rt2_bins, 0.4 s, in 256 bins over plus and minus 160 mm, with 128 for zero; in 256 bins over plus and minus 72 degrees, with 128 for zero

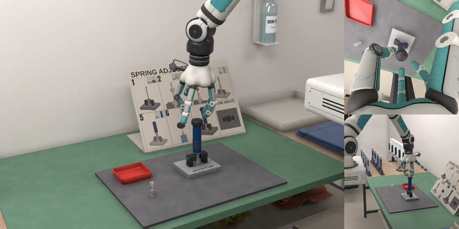R 523 315 968, 8 1 -100, -48 -88 -5, 48, tips 0 -32 147, 112 -37 130, 19 26 147, -19 26 147, -109 -35 133. Camera -653 934 1417, 86 -39 -33, -42 -91 -2

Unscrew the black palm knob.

0 128 128 113 127 135 105 178 128 128 128 128 128 128 128 128 128 128 128 128 128 128 128
